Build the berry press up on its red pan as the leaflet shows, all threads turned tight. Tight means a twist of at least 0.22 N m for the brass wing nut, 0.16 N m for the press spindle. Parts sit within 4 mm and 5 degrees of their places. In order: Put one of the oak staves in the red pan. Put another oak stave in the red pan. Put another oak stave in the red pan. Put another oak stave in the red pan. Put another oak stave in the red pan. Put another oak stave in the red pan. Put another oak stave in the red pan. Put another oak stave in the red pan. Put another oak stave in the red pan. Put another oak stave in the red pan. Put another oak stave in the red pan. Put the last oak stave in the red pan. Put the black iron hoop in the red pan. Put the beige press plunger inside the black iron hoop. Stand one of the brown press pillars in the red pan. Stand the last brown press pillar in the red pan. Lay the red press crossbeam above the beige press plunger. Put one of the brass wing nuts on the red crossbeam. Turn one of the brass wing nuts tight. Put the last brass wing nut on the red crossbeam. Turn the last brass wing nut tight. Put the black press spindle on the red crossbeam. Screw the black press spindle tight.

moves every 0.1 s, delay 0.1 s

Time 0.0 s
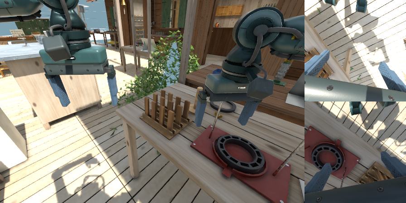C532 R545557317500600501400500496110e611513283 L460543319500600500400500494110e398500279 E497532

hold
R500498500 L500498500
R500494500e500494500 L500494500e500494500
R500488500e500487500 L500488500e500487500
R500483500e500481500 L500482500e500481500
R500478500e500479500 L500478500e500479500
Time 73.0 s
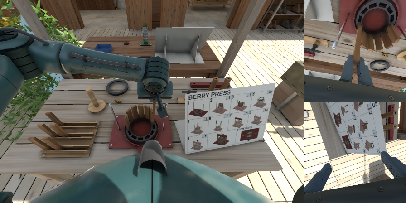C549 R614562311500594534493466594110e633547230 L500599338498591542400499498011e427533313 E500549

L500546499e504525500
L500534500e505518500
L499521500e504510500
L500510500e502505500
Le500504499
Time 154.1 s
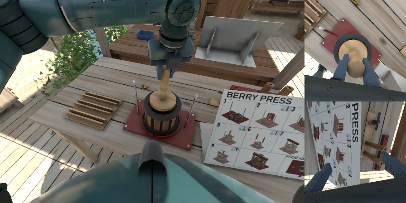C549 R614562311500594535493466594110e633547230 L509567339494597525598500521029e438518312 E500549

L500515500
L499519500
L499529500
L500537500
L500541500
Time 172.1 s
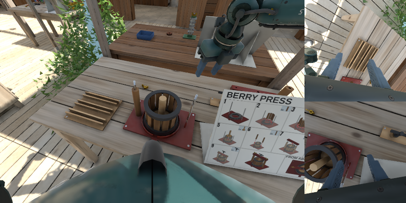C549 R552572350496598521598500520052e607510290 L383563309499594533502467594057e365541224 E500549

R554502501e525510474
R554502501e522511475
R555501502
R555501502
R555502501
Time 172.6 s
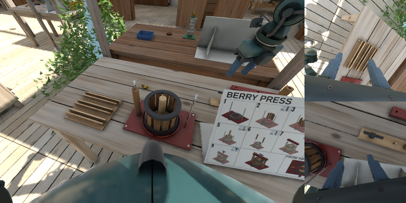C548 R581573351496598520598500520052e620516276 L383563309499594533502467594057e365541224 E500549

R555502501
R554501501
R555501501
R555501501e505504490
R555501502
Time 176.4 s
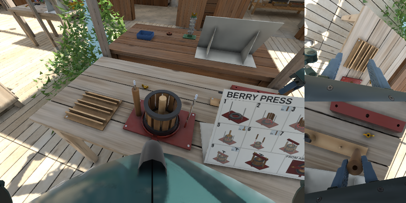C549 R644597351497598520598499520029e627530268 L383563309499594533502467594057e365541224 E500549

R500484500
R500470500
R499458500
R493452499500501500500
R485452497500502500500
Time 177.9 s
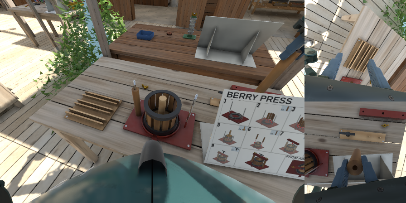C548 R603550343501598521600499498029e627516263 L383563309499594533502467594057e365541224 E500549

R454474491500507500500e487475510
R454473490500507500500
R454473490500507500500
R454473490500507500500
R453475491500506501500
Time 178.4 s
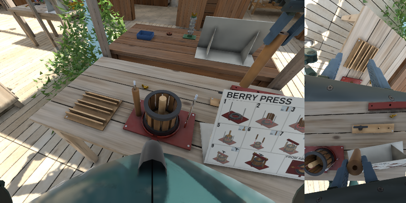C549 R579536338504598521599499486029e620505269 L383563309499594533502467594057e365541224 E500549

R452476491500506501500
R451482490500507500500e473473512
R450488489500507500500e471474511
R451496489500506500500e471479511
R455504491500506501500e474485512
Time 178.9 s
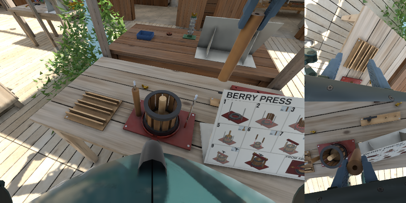C548 R553526333506598521596500474029e606491276 L383563309499594533502467594057e365541224 E500549

R468518494e484494511
R482529496499502501500e494502509
R493529498
R498520500500500500500
R500509500
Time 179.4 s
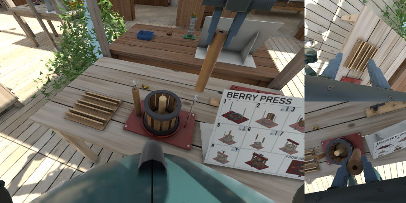C549 R538535330506598520595500468029e599488281 L383563309499594533502467594057e365541224 E500549

hold
hold
R500502500
R500505500
R501508500
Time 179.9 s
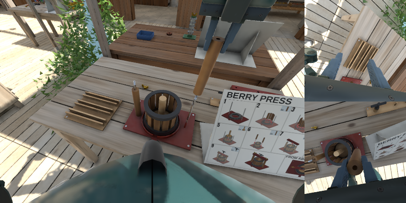C549 R538538330507598520595500468029e599489281 L383563309499594533502467594057e365541224 E500549

R501509501
R500510500
R499510500
R500510500
R500509500
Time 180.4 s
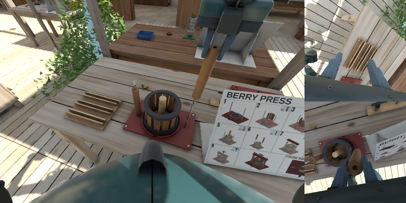C549 R538543330507598520595500468029e600491282 L383563309499594533502467594057e365541224 E500549

R499507502
R498504503
R499502501
R501501498
R502500496
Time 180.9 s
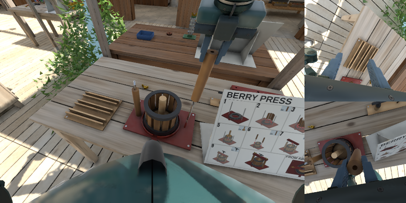C549 R538546330507598520595500468029e600492284 L383563309499594533502467594057e365541224 E500549

R502500496
R501500499
R499501502
R498501503
R498501503
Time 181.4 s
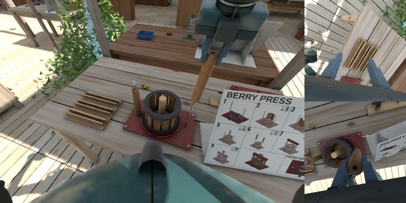C548 R538546330507598520595500468028e601492283 L383563309499594533502467594057e365541224 E500549

R500501501
R501502499
hold
hold
hold
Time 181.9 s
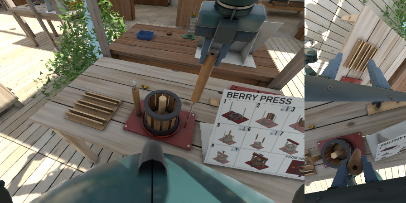C549 R538547330507598520595500468028e600493284 L383563309499594533502467594057e365541224 E500549

R500506500
R500516500
R500531500
R500544500e501511509
R500552500e500513511
R500554499501500500500
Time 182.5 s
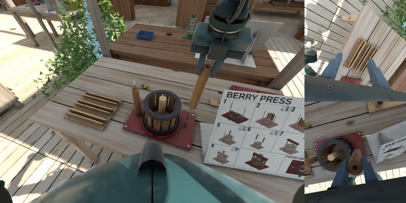C549 R538559330507598520595500468028e601496286 L383563309499594533502467594057e365541224 E500549

R500555499
R500554500
R500547500
R500538500
R500526500e495509508
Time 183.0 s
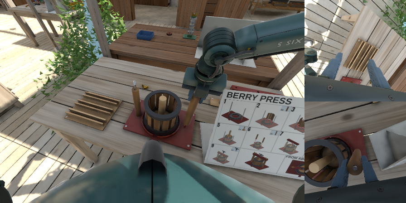C549 R538587330507598521595500468028e600506294 L383563309499594533502467594057e365541224 E500549

R500516500e496504505
R500507500
hold
hold
hold
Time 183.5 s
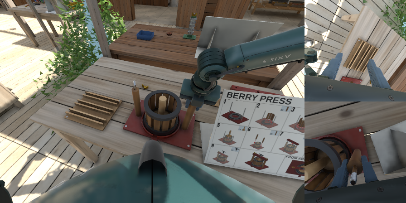C549 R538596330507598521595500468028e598509297 L383563309499594533502467594057e365541224 E500549

R500500500500500500524
hold
hold
hold
hold
hold
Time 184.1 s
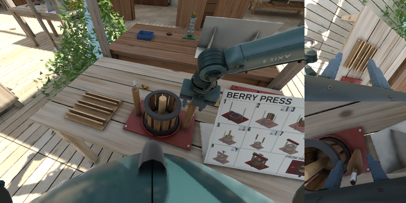C549 R538596330507598521595500468052e598509297 L383563309499594533502467594057e365541224 E500549

R500496500 L498502499499500500510
R500490500 L494506496498500500500
R500479500 L488514490495500500500
R500467500 L480523484491500500500
R503457499500501500500 L474530479488500500500
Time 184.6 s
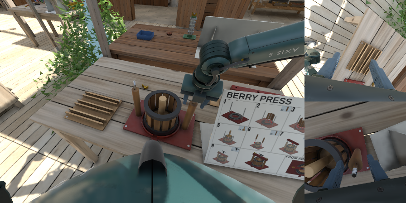C549 R538589330507597521595500468052e599507295 L379567306499596528502472596067e366541222 E500549

R508453498500502501500 L470535476486500500500e503504489
R518456496500504502500 L470534476486500500500
R530464493501507503500 L472532477487500500500
R540473490502509503500 L477526481489500500500
R545481488502511504500 L485517487493500501500
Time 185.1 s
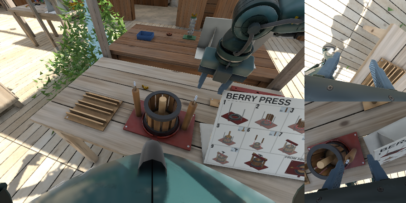C549 R548568328505597522592504461052e609502283 L365586294500600504502496600067e367543217 E500549

R548488488502511504500e535522455 L492509493496500501500
R550493488502511504500e533529454 L497504497
R550496488503511504500e529536456
R550498488503512504500e525543459 L500499501500500500500
R550500488503512503500e520549462
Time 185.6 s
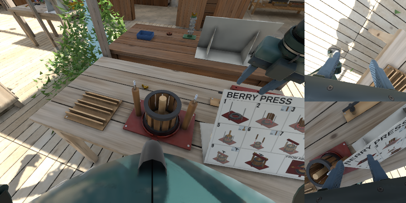C548 R573562321501596526581514444052e627515260 L361588291499600499502501600067e367542217 E500549

R551501488503512503500e514548462
R552501488503511503500e508545463
R551500488503511503500 Le500498498
R549500488503511503500
R547501489503511503500
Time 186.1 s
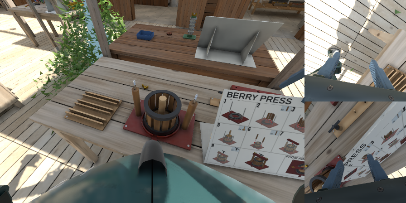C548 R600562314500595531567523429052e634539240 L361588291499600499502501600067e367542217 E500549

R539501492502509503500
R526500495501506501500
R514500497501504500500
R506500498
hold
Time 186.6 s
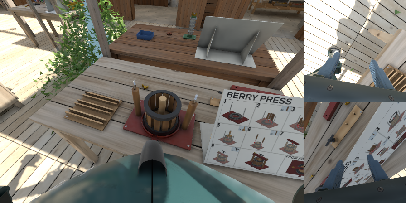C549 R614563311500594534557528423052e633550231 L361588291499600499502501600067e367542217 E500549

hold
R500500501
B500500498
B500499493
B499498485
B499497477
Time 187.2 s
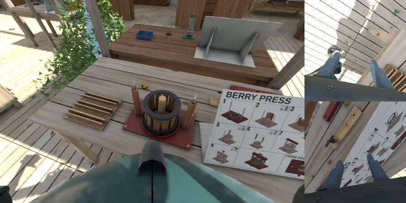C549 R615562311501594534557528423052e633550231 L361588291499600499502501600067e367542217 E500549

B498496469
B498495461
B498494454
B498493448
B497493442
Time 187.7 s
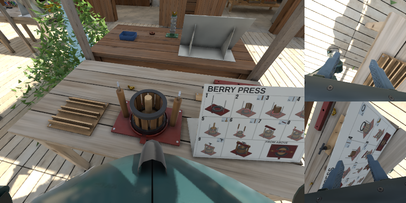C548 R615562311501594534557528423052e633550231 L361588291499600499502501600067e367542217 E500549

B496492435
B496491431
B496491427
B496491423
B496490419
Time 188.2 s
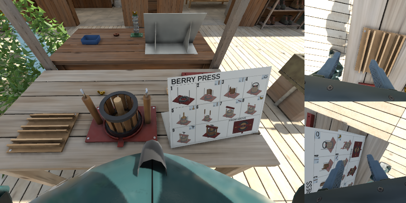C549 R615563311500594534557528423052e633550231 L361588291499600499502501600067e367542217 E500549

B496489417
B496489415
B495489414
B495490415
B496490416
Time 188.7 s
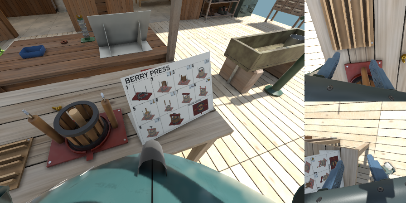C549 R615562311500594534557528423052e633550231 L361588291499600498502502600067e367541217 E500549

B496490418
B496490420
B496490423
B496490426
B496491431
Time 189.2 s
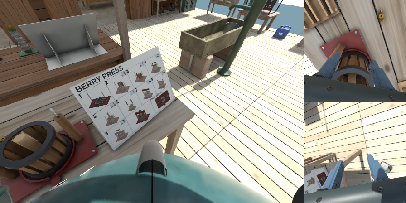C548 R615562311500594534557528423052e633550231 L361588291499600499502501600067e367541217 E500549

B497492436
B497493442
B497494448
B498494455
B499495462
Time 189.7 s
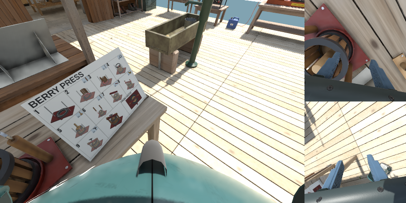C549 R615563311500594534557528423052e633550231 L361588291499600498502502600067e367541217 E500549

B499496469
B499497477
B499498485
B499499493
B500501493
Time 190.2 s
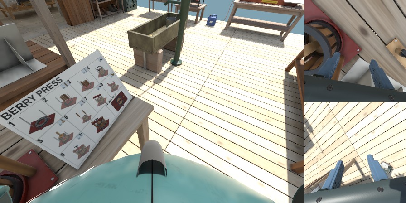C548 R615562311500594534557528423052e633550231 L361588291499600499502501600067e367541217 E500549

B502504483
B505507469
B507510455
B508512444
B509514434
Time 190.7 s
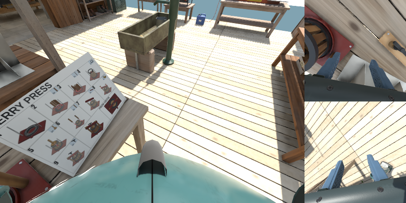C548 R615562311501594534557528423052e633550231 L361588291499600499502501600067e367542217 E500549

B510515428
B511516425
B511516425
B511515427
B510514433
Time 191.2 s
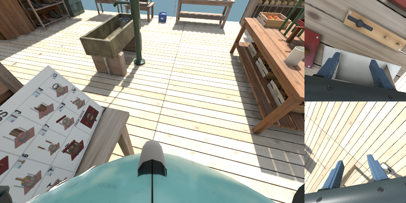C549 R615562311500594534557528423052e633550231 L361588291499600499502501600067e367542217 E500549

B509512441
B507510451
B505508463
B503505477
hold
